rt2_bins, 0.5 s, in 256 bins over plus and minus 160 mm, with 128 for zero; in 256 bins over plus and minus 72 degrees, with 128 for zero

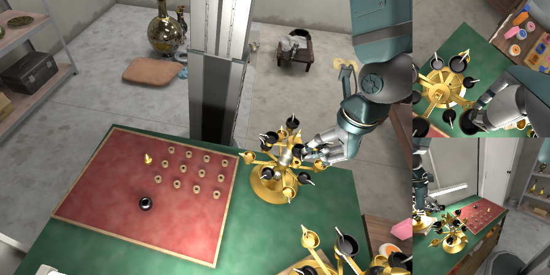R 456 384 261, 1 -61 -80, -2 80 -61, 0, tips 16 38 124, 17 53 126, 6 44 69. Base. Camera 844 251 700, -61 -19 -77, -33 94 3

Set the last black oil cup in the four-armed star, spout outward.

0 127 132 116 128 128 128 255 128 128 128 128 128 128 128 128 128 128 128 128
